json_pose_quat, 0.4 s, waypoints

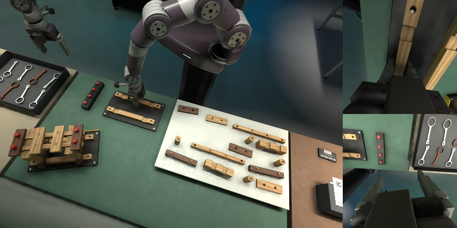R 510 -397 224, 0 0 -100, 64 -77 0, 94. L 356 -65 -14, 0 0 -100, 91 42 0, 36. Base. Camera 650 388 819, -38 -28 -88, -67 74 5
{"right": {"position": [0.510, -0.397, 0.224], "rotation": [0.000, 0.941, 0.340, -0.001], "gripper": 0.094}, "left": {"position": [0.356, -0.065, -0.014], "rotation": [0.000, 0.538, 0.843, 0.000], "gripper": 0.036}, "base": [0.000, 0.000, 0.000]}

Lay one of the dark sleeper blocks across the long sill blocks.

{"right": {"position": [0.511, -0.397, 0.224]}, "left": {"position": [0.355, -0.057, 0.017], "rotation": [0.001, 0.538, 0.843, 0.000]}, "base": [0.000, 0.000, -0.001]}
